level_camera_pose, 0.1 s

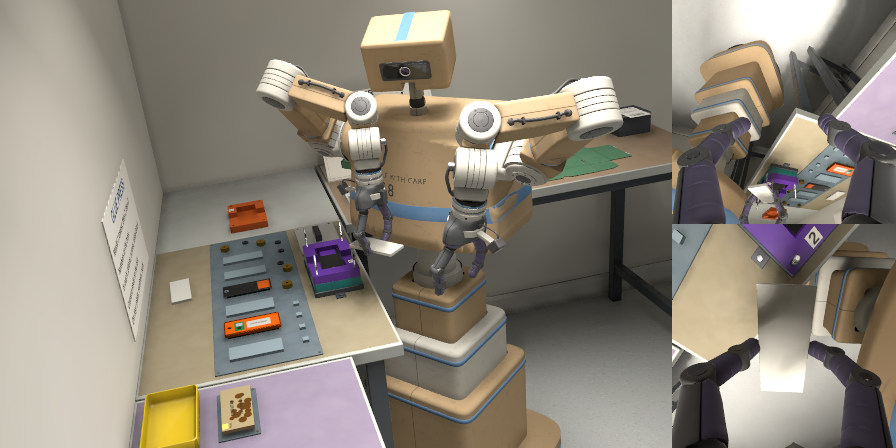R 7 674 1461, 0 100 0, 64 0 76, 45, tips 0 -31 146, 0 31 146. L 145 628 1164, -15 97 20, -80 0 -60, 68, tips 0 43 146, 0 -42 147. Base. Camera 810, -5 39 92, 99 12 0
R502669615500600500564500576045t500500500i500500500 L536657541485597520420500440068t500500500i500500500 B500500500

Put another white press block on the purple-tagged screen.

R502669615500600500565500576031t500507499i500491498 Lt500501500i500499500 B501500492
